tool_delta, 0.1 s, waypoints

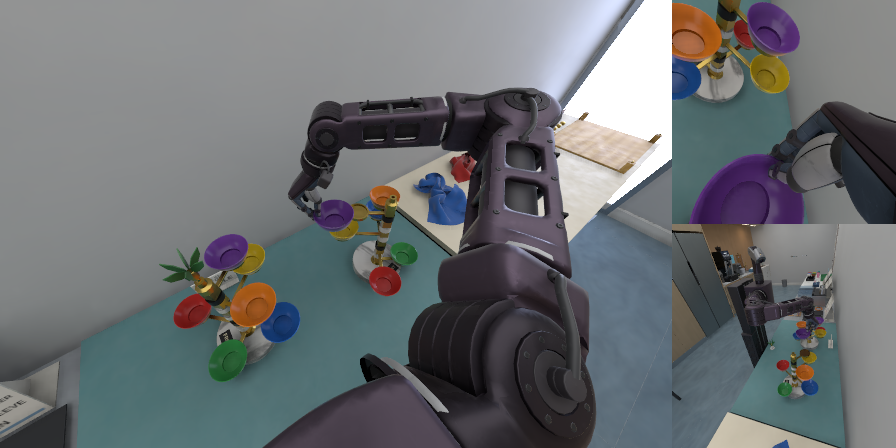R -49 373 352, 31 95 -5, -93 32 16, 0, tips 12 33 104, 21 40 105, 5 42 105, -9 36 47, -19 35 43. Base. Head -36 49. Camera 710, 0 76 65, 100 0 0

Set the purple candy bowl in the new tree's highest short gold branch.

R458475480501500501500t506534480i493482490m498484489r500499501l500500500 B500501500 E504500
